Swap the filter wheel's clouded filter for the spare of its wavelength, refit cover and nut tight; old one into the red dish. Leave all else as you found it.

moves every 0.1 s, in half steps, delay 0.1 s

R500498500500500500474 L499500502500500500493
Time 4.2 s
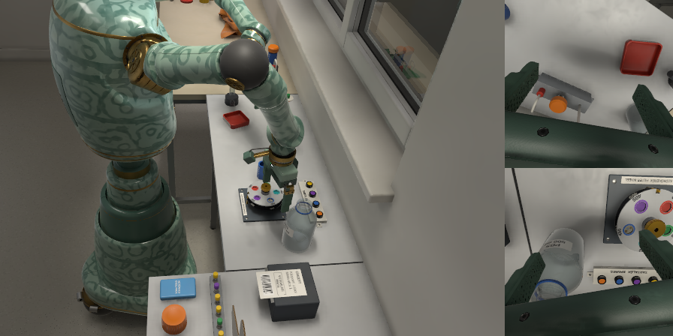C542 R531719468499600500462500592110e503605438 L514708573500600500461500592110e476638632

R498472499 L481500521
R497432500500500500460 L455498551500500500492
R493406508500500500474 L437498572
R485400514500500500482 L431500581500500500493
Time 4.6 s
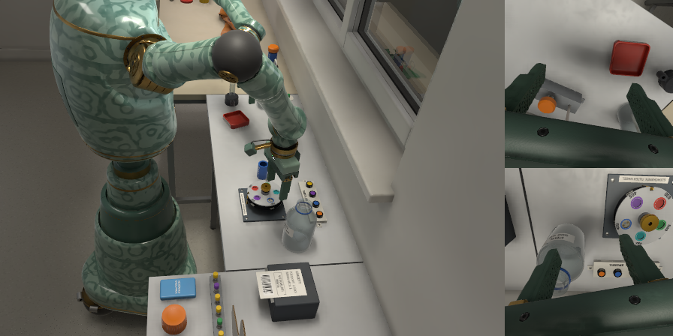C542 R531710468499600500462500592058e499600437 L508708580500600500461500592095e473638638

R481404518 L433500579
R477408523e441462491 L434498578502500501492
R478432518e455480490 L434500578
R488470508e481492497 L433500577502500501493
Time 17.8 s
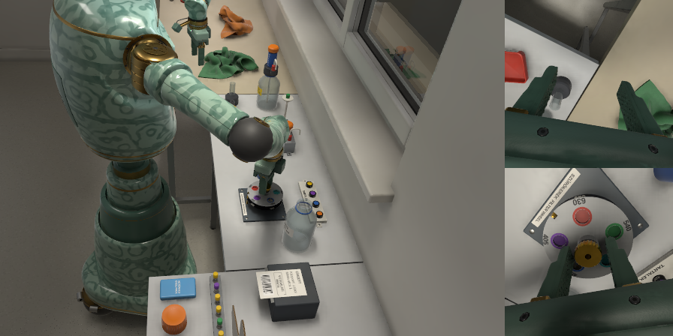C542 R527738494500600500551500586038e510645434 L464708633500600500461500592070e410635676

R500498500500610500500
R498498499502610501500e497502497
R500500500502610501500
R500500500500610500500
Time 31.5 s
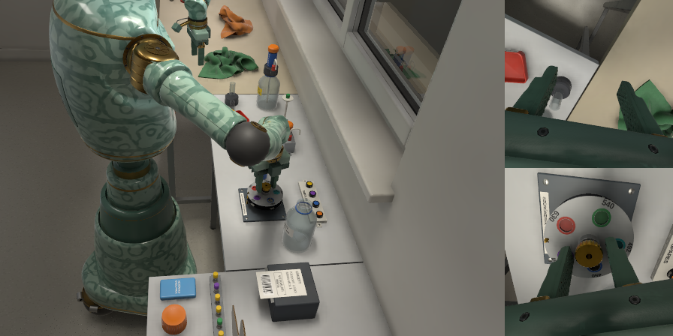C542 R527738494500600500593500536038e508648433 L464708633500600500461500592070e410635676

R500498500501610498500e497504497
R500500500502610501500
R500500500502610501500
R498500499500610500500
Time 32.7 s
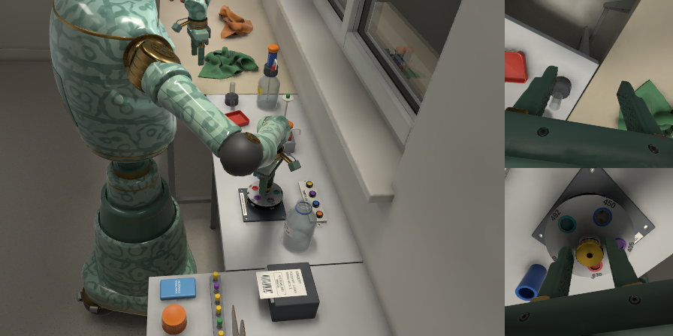C542 R527738494500600500446500416038e505653431 L464708633500600500461500592070e410635676

R500500500501610498500
R500498500503610500500e496504499
R497498500502610501500
R498500499502604501500
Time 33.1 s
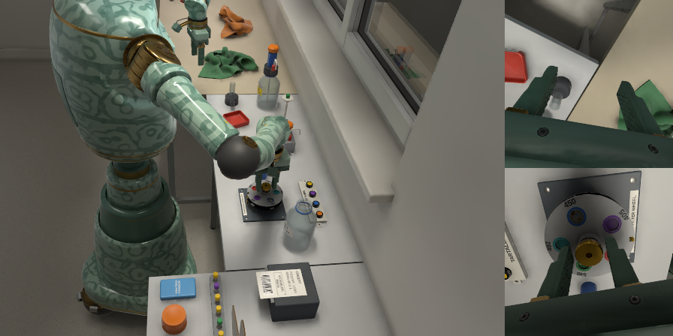C542 R527738494500600500404500473038e504655431 L464708633500600500461500592070e410635676

R500500500500564500500
R500498500500522500500
hold
R500500500500500500462
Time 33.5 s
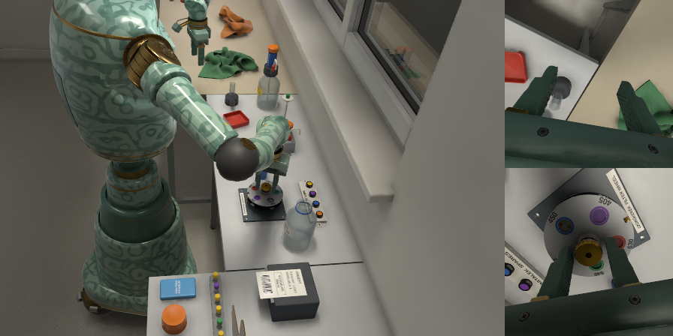C542 R527738494500600500403500523038e503656430 L464708633500600500461500592070e410635676

R500500500
hold
hold
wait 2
R500500500500454500500
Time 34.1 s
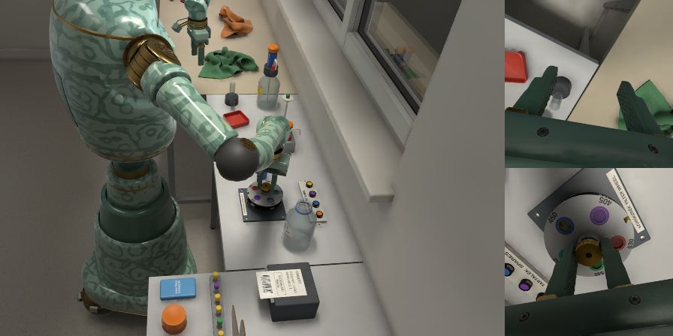C542 R527738494500600500403500523028e503656430 L464708633500600500461500592070e410635676

R500500500498406499500
R500500500498390499500
R500500500498390499500e507488504
R500500500498390499500
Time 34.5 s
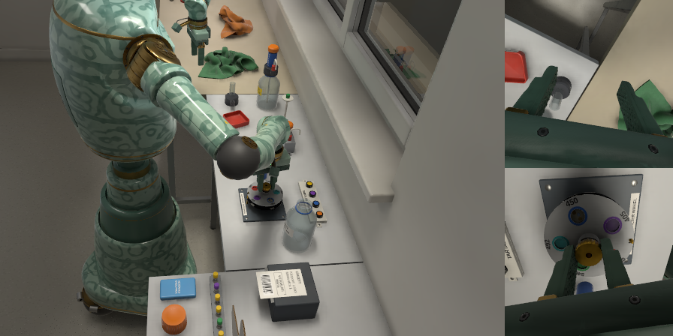C542 R527738494500600500409500458028e504655431 L464708633500600500461500592070e410635676

R500500500498390499500
R500500500498390499500
R500500500500390500500
R500500500500390500500
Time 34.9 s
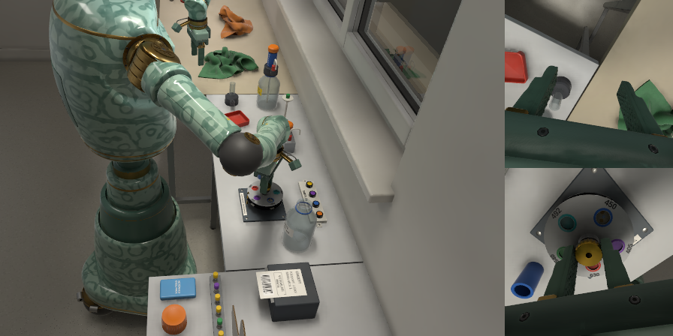C542 R527738494500600500470500405028e505653431 L464708633500600500461500592070e410635676

R500500500498390499500e507488504
R500500500498390499500
R499500502498388499500
R499500502498388499500
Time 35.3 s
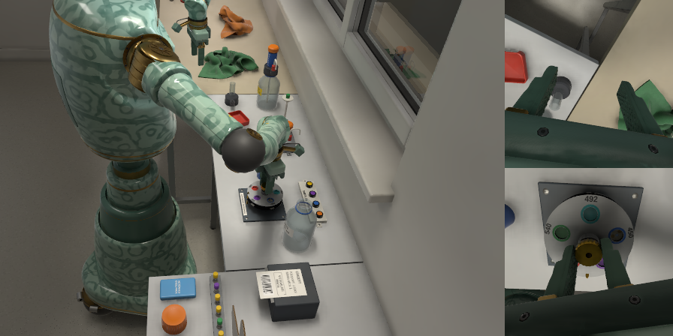C542 R527738494500600500550500413028e506651432 L464708633500600500461500592070e410635676

R499500502498390499500
R499500502498390499500
R499500502498390499500e509484505
R499500502498390499500
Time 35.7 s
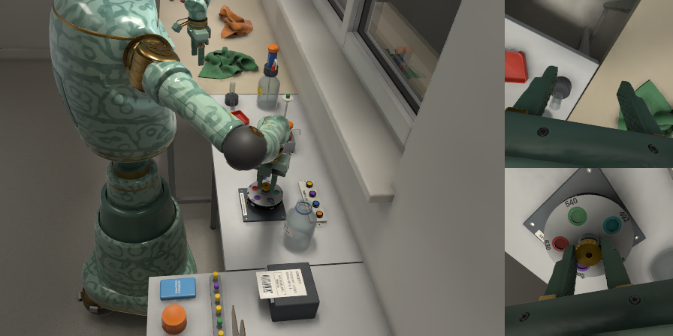C542 R527738494500600500598500479028e507650432 L464708633500600500461500592070e410635676

R499500502498388499500
R499500502498388499500
R499500502500390500500
R499500502500390500500
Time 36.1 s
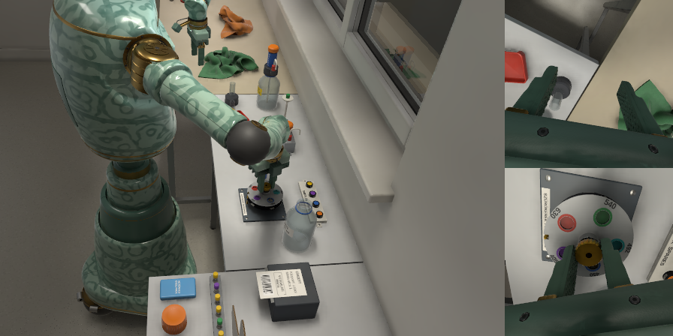C542 R527737493500600500581500559028e508647433 L464708633500600500461500592070e410635676

R499500502498390499500
R499500502500390500500e508486507
R499500502500388500500
R499500502498388499500
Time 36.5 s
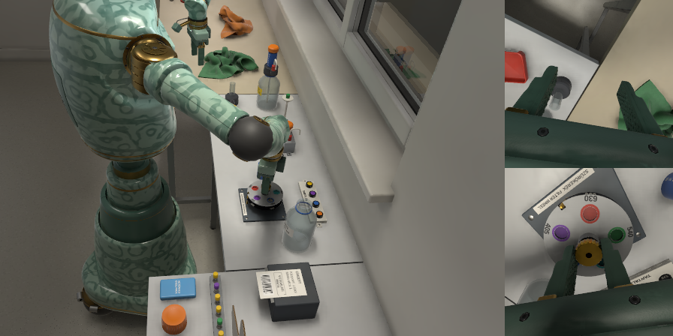C542 R527737493500600500511500599028e509645434 L464708633500600500461500592070e410635676

R499500502500398500510
R499500502500436500500
hold
hold
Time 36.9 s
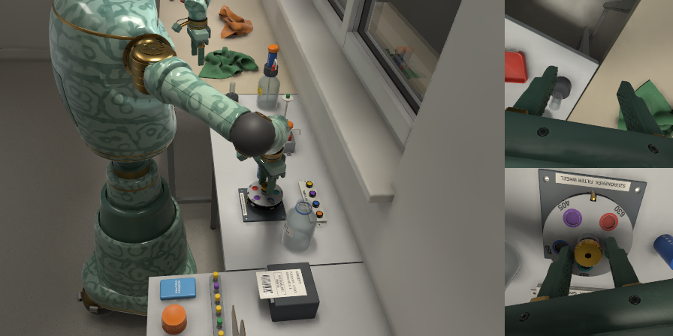C542 R527738494500600500452500588038e511643435 L464708633500600500461500592070e410635676

R498498499500508500500
R500498500500546500500
R500500500500588500500
R498500499500608500500e497508497
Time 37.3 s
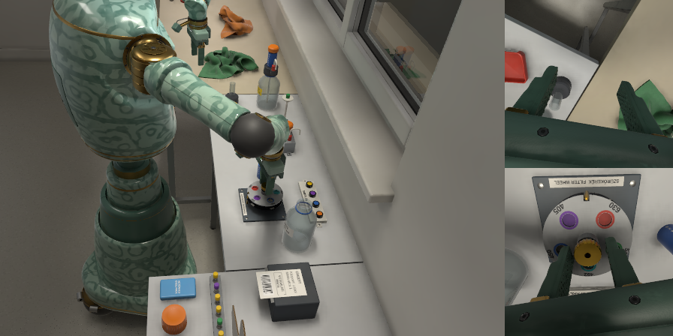C542 R527737494500600500475500597038e510643435 L464708633500600500461500592070e410635676

R498500499502610501500
R500498500503610500500
R500498500500610500500
R500500500500610500500
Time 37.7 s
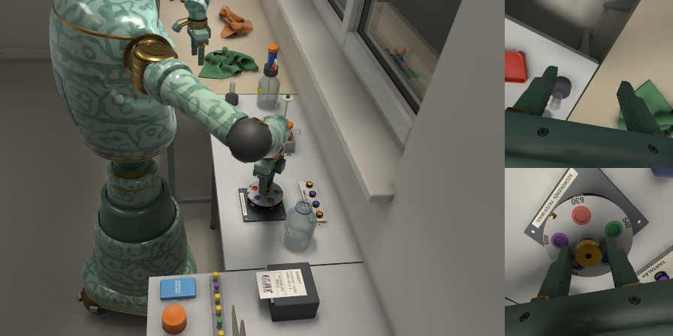C542 R527737494500600500555500584038e509645434 L464708633500600500461500592070e410635676

R500500500502610501500
R498500499502610501500
R498500499500610500500e497504497
R500498500501610498500
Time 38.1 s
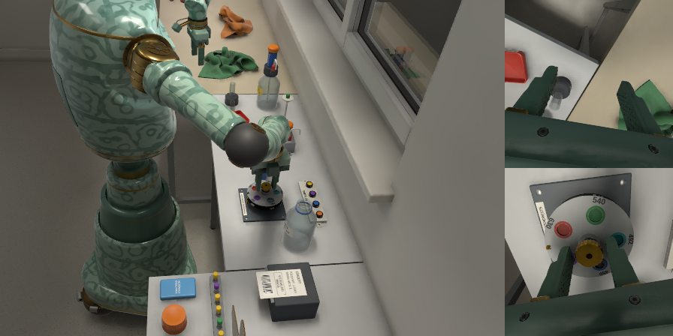C542 R527737494500600500599501516038e508648433 L464708633500600500461500592070e410635676

R500498500501610498500
R500500500502612501500
R500500500502612501500
R498500499500610500500
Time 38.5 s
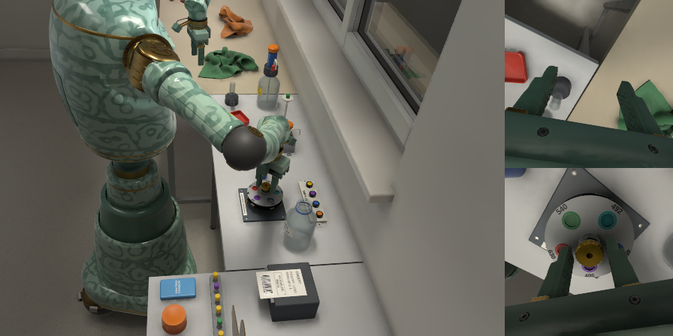C542 R527737494500600500578500437038e507650432 L464708633500600500461500592070e410635676

R498500499500610500500
R500498500500610500500e498504499
R500498500500610500500
R500500500503610500500
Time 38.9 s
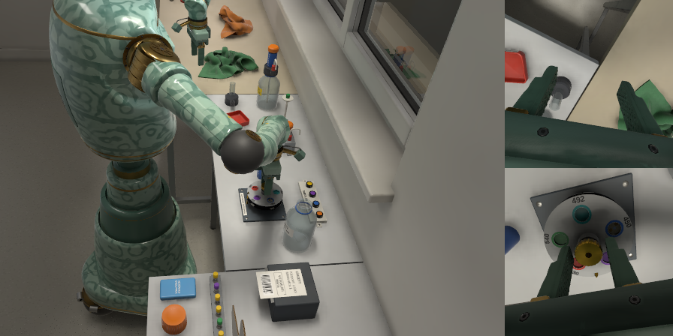C542 R527737494500600500505500400038e506652432 L464708633500600500461500592070e410635676

R498500499503610500500
R500498500500610500500
R500500500500610500500
R499500502502610501500e498504499
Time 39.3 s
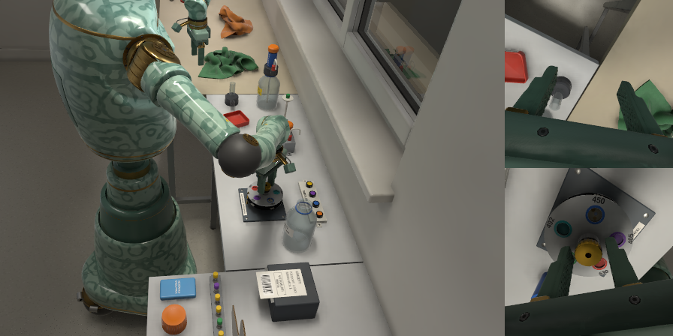C542 R527737494500600500430500429038e504654431 L464708633500600500461500592070e410635676

R498500499502610501500
R500498500502610501500
R500500500502602501500
R500500500500564500500
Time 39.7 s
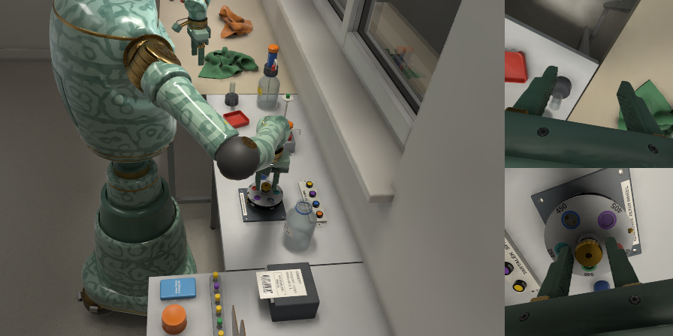C542 R527737494500600500400500504038e504655430 L464708633500600500461500592070e410635676

hold
R499498502500504500500
R500498500500500500462
hold
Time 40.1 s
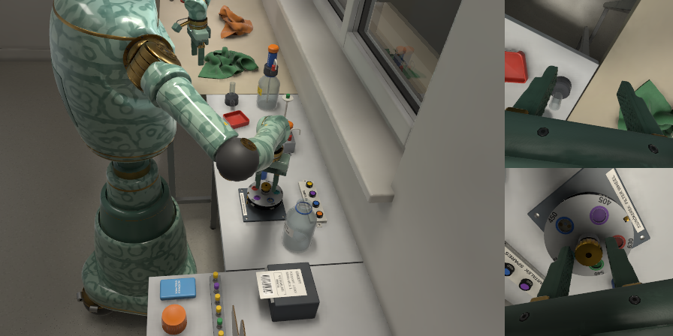C542 R527737494500600500403500523033e503656430 L464708633500600500461500592070e410635676

R498500499
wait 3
R498500499500454500500
R498500499498406499500
R498500499498390499500e507488504
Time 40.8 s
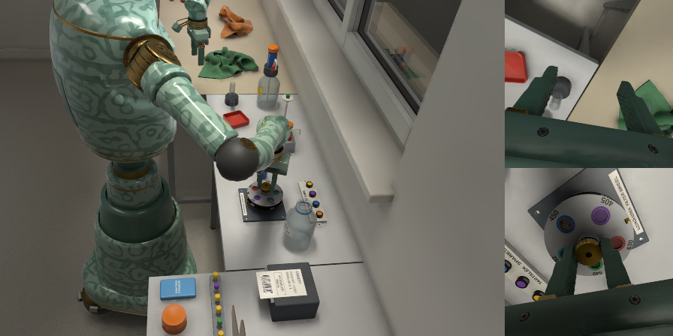C542 R527737494500600500400500509028e503656430 L464708633500600500461500592070e410635676

R500500500498390499500
R500498500498390499500
R500498500498390499500
R500498500498390499500
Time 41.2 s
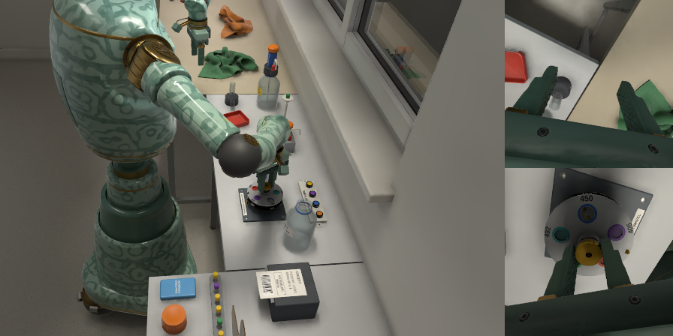C542 R527737494500600500426500432028e505654431 L464708633500600500461500592070e410635676

R500498500500390500500
R500498500500390500500e506486502
R500498500498390499500
R500498500498390499500
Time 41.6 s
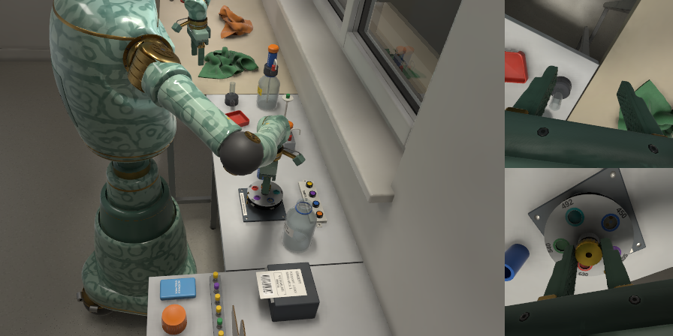C542 R527737494500600500500500400028e506652431 L464708633500600500461500592070e410635676

R500498500500390500500
R500498500498390499500
R500498500498388499500
R499496502498388499500e507486504
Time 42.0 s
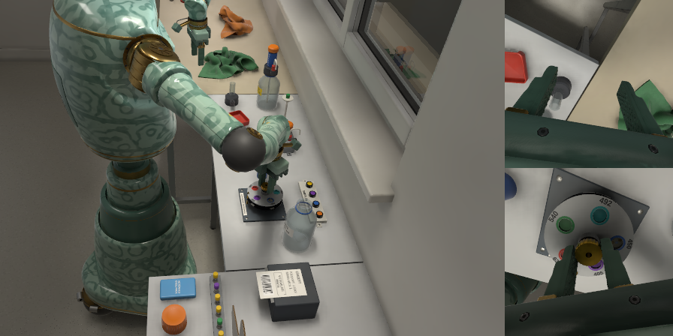C542 R527737494500600500574500433028e506650432 L464708633500600500461500592070e410635676

R499496502498390499500
R499496502498390499500
R499496502500390500500
R499496502500390500500
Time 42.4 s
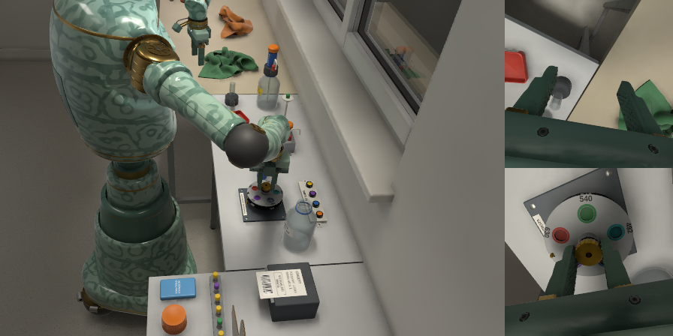C542 R527737493500600500599500511028e508648433 L464708633500600500461500592070e410635676

R499496502500390497500
R499496502500390497500e506484505
R499496502498388499500
R499496502500388500500
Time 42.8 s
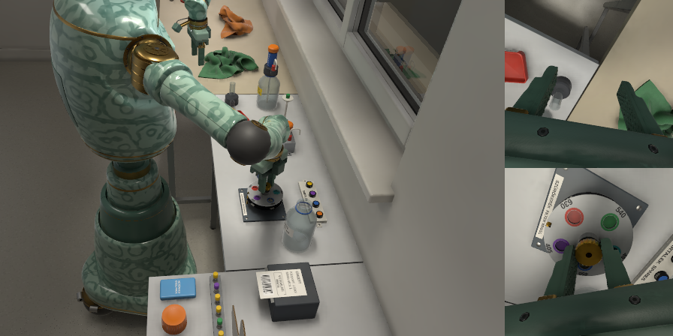C542 R527737493500600500559500581028e509646433 L464708633500600500461500592070e410635676

R499496502500390500500
R499496502498390499500
R499496502498398499500
R499498502500436500500
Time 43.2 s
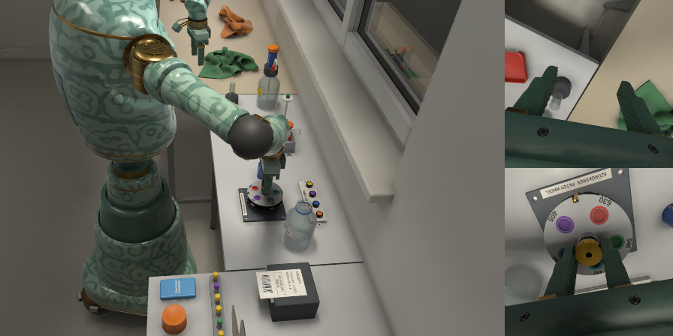C542 R527737494500600500479500598028e510643434 L464708633500600500461500592070e410635676

hold
R500500500500496500500
hold
hold
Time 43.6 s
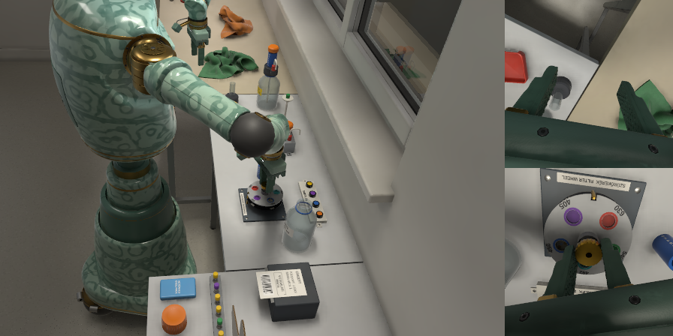C542 R527737494500600500452500588028e510643435 L464708633500600500461500592070e410635676

hold
hold
R499486502
R504476501500504500500
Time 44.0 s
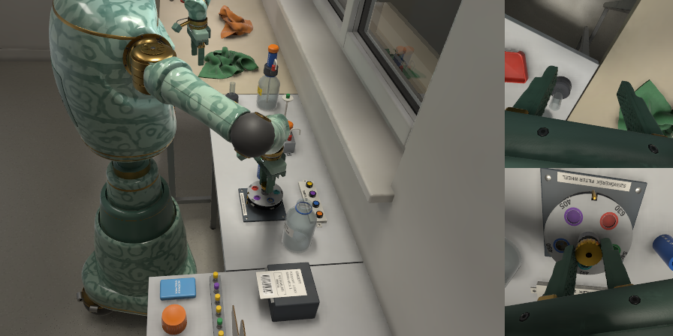C542 R527736494500600500452500588028e510643435 L464708633500600500461500592070e410635676

R540476506500514500500
R577486509500526500500e526488531
R592514514500532500500e535500545
R586544514500534500500
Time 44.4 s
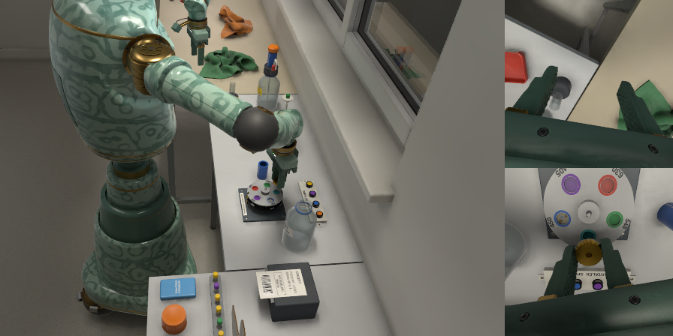C542 R536733495500600500462500592028e512641437 L464708633500600500461500592070e410635676

R561574509501534498500
R536592505501532498500
R513582501501524498500
R503556500501514498500
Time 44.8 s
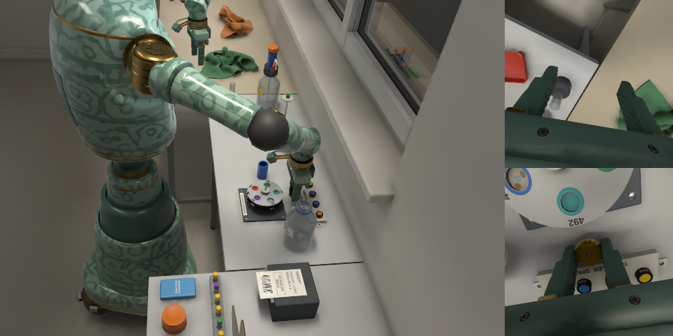C542 R550750497499600500488500599028e519648448 L464708633500600500461500592070e410635676

R498528499
hold
R498502499
hold
R498502499500500500512
